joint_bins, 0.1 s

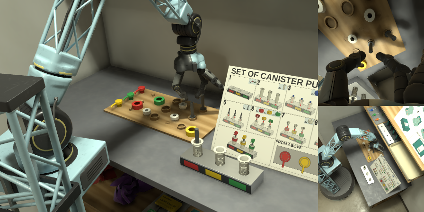R joints 30 29 10 110 -8 42 38, 630 -232 968, -1 0 -100, 60 -80 0, 26, tips 0 -26 176, 30 125 157, 0 24 178, -30 124 158. Torso joints 504. Camera -602 -660 1637, 80 37 -48, 37 -92 -10

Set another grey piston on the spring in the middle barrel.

127 130 127 128 128 126 129 45 128 128 128 128 128 128 128 128 128 128 128 128 128
